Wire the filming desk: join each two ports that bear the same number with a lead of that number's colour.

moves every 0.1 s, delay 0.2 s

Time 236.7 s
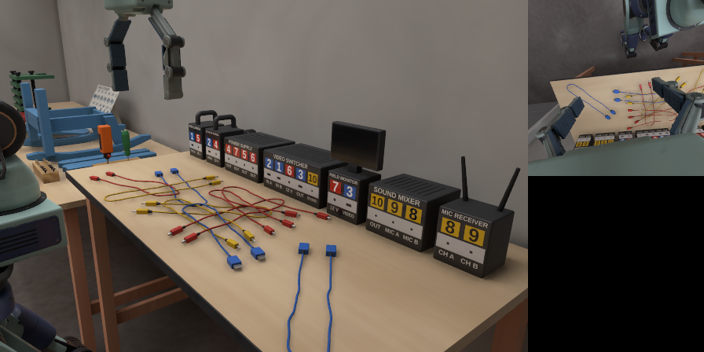C517 R452519416500600500428500569138e364446422

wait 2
Re500501493
Re499502489
R500500500500500500460e499503489
R497502505500500500460e497503490
R493505513500500500460
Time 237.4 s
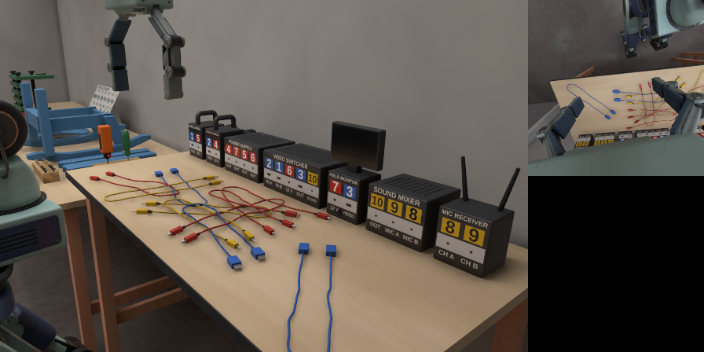C517 R452519416500600500427500569138e364447420

R487511525500501500460
R481516539501501500460
R476519548501501499460
R474520551501501499460
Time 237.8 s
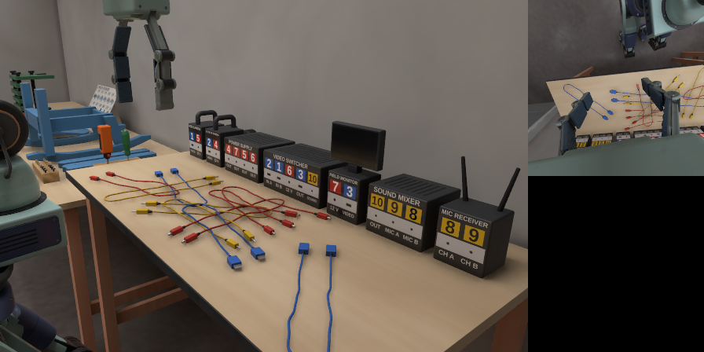C517 R449521422500600500428500569099e361448416

R474520552501501500464
R474521553502501500500
R473521553502502500500
R473521553
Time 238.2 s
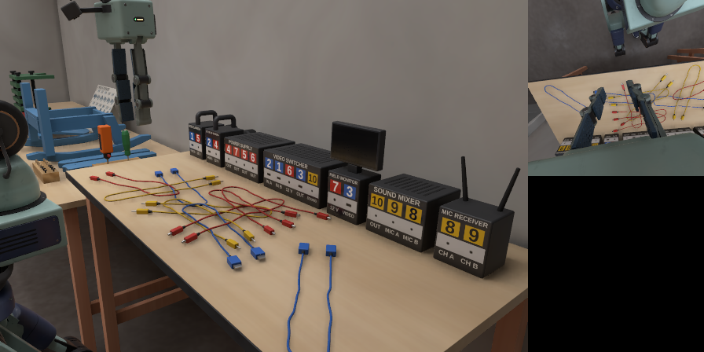C517 R438530443502600500429501570041e355450413

R474521554502501500500
R474521554
R473521553502501500500e517494509
R474521553502501500500e523494511
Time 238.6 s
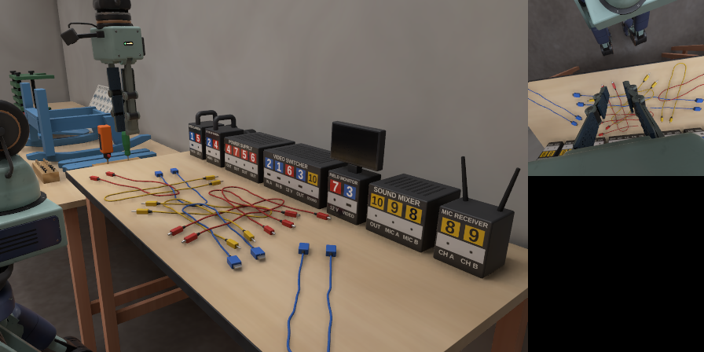C517 R426539466503600501431501572034e356450414

R473521553502501500500e526493517
R473521554502502500500e525493525
R473521555e522493533
R474521554502501500500
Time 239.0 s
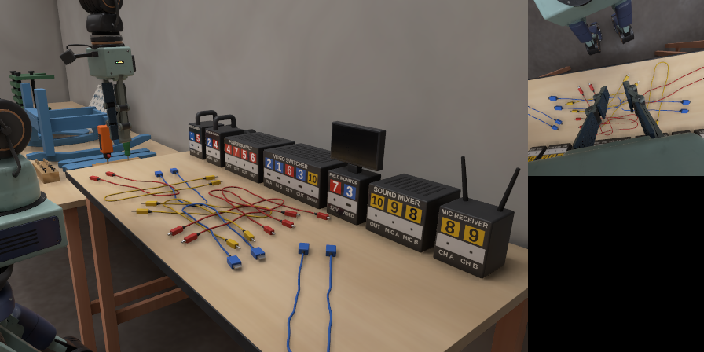C517 R414549489504600501432502573034e365447421

R474521554503501500500
R473521554503501500500
R474522553502501500500
R475526551502501500500
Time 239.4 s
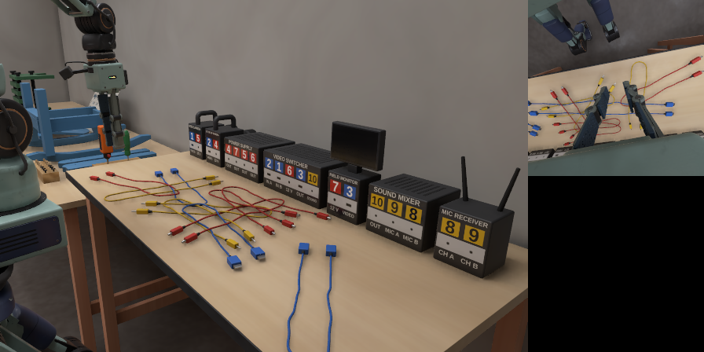C517 R403558512505600502434501575034e374445438

R480534541502501500500
R487542527
R494538515
R498529506501500500500
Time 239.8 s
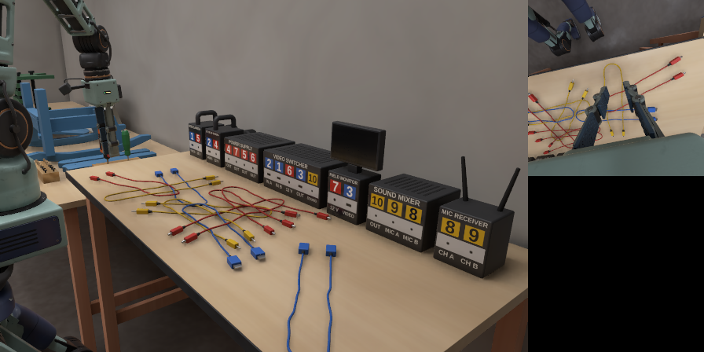C517 R392570532505600503435501576034e379447460

R501516501
R501507500
hold
hold
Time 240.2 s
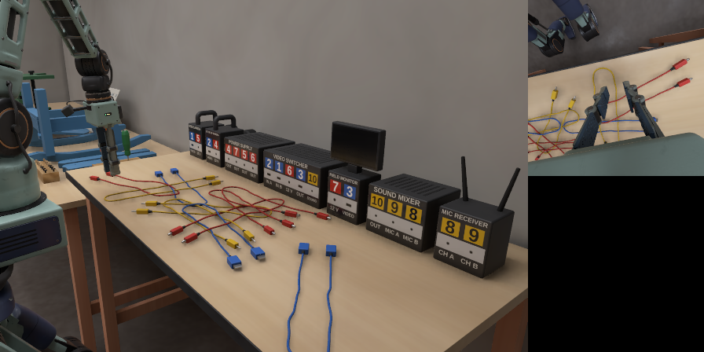C517 R390582535505600504435500576034e381451470

hold
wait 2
R499508498500500500482
R499516496
R499521496
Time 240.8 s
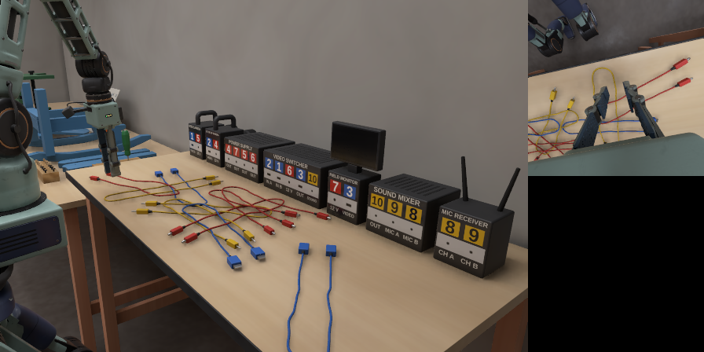C517 R391583536505600504435500576034e381451470

R499522497
R499522499
R499520499
R500515499
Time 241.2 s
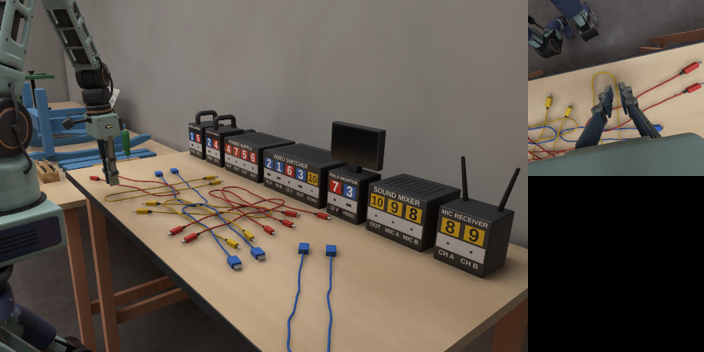C517 R390591534505600504435500576016e382453476

R500509500
R500504500
hold
hold
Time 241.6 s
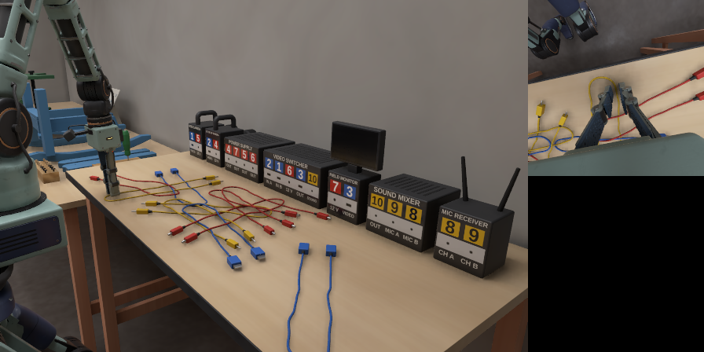C517 R390598534505600504435500576016e383456481

R500501500500500499492
R500501500500500499492
R500501500500500500487
hold
hold
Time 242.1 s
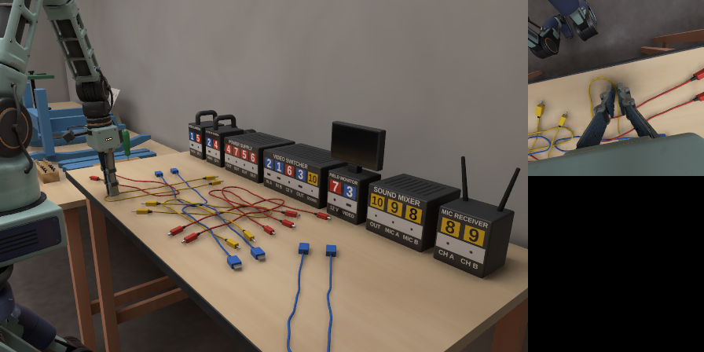C517 R390598534506600504435500576009e382456481

hold
hold
hold
hold
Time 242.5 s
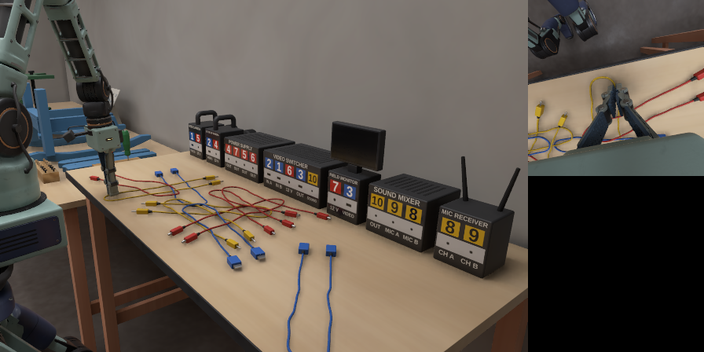C517 R390598534505600504435500576003e382456481

hold
R500497500
R500492500
R501485500
R501478500
R502469501
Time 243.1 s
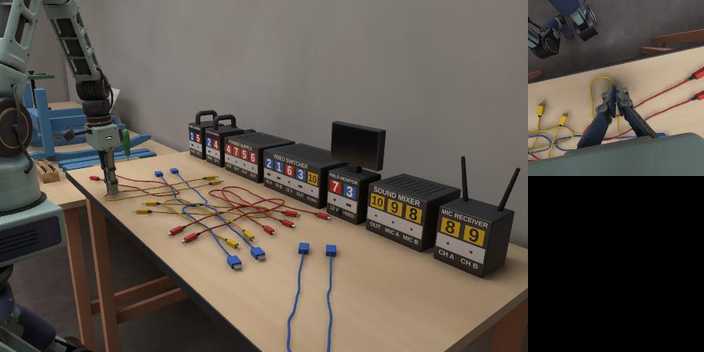C517 R390596534505600505435500576003e382455480

R503462501
R504456502
R505453503
R506453503
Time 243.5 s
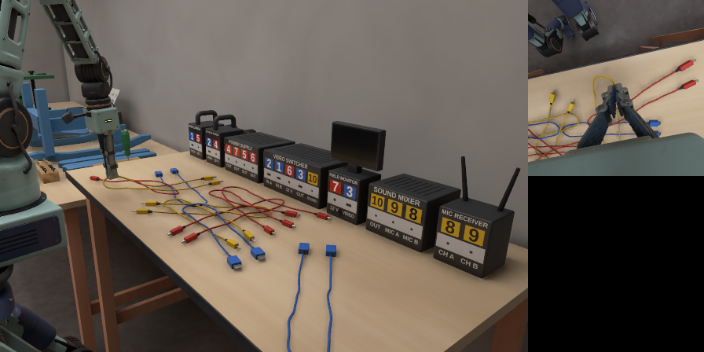C517 R391584534505600505435500576003e381451470

R507451503498500501500
R508452504496500501500
R510452505495500501500
R511453506
